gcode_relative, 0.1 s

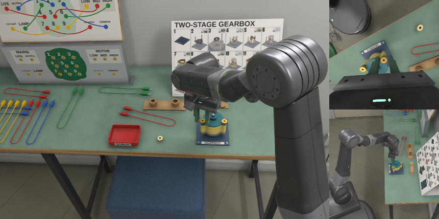R 554 82 91, 0 0 -100, 70 72 0, 26. Base. Camera -88 352 861, 68 -15 -71, -29 -95 -8

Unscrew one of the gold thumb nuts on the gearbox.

G91 G1 X0.0 Y0.4 Z0.4 A-0.2 B0.0 C-12.9 S26.2
